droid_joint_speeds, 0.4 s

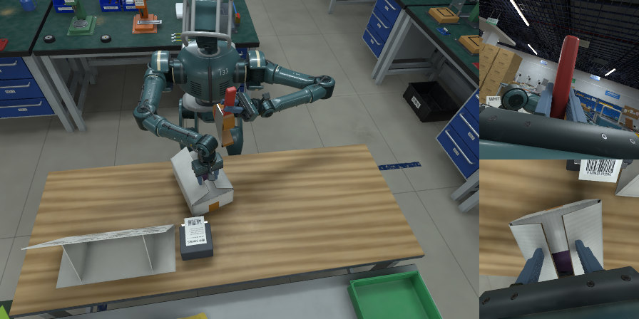R joints 92 8 -82 62 88 -99 -148, 547 -24 159, -1 -2 -100, 37 -93 1, 57. L joints 101 62 -96 132 -72 -29 -2, 414 52 427, 40 -80 45, -92 -36 17, 22. Torso joints 334. Base. Camera 1234 -10 1167, -61 10 -79, 9 99 5

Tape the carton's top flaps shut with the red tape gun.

[-0.05, 0.01, -0.02, 0.02, -0.03, 0.05, 0.01, 0.59, 0.05, -0.50, -0.20, 0.16, 0.56, -0.43, -0.97, 1.00, -0.006, 0.000, 0.000, 0.000]
